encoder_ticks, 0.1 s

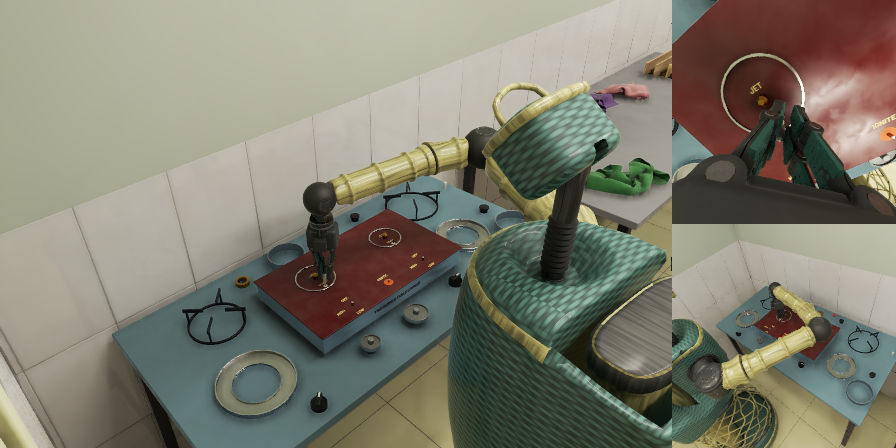R joints 95 26 84 105 -87 -85 123, 688 38 123, 0 0 -100, -71 -70 0, 11. Torso joints 607. Base. Camera -328 695 1080, 68 -47 -56, -60 -80 -6
3129,2349,3003,3238,1063,1079,3448,11,607,0,0,2048

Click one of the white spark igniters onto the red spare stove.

3127,2349,3000,3236,1060,1082,3447,0,607,0,0,2048
